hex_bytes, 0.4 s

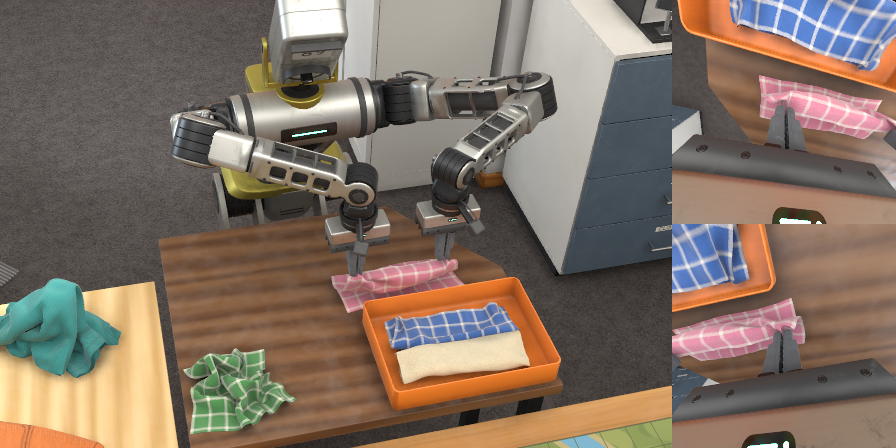R 65 1278 1285, 0 100 1, -96 0 -27, 2. L 233 1276 1329, 0 100 0, -96 0 -26, 2. Base. Camera 2164, 1 67 74, 100 -2 0

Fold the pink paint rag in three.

8DE7FA858800800800FEE8E47EF85B8017F581CFF6800800800
